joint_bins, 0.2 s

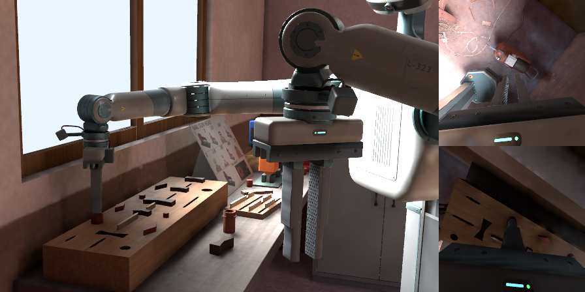R joints 85 41 -87 74 -94 88 -135, 717 -341 125, 0 0 -100, -20 -98 0, 0. L joints 95 71 -77 107 97 -106 -47, 521 461 288, 0 0 -100, 100 10 0, 21. Torso joints 690. Base. Camera 817 1055 528, -29 -94 -17, -96 29 2

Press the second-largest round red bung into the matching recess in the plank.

126 128 128 128 127 126 128 0 128 128 128 128 128 128 128 41 128 128 128 128
